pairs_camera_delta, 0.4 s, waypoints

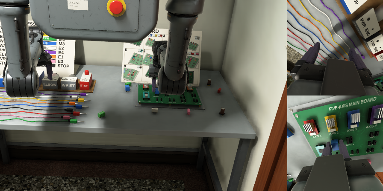R 67 -31 1449, -6 88 47, 100 5 4, 27. L -473 -72 1345, -5 88 47, 76 -27 59, 94. Base. Camera 696, 5 -88 -47

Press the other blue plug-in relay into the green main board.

R: position x=-11 y=-25 z=-9 rotation rx=+0.2 ry=-1.1 rz=-0.5 grip=+6 | L: position x=+0 y=+0 z=+0
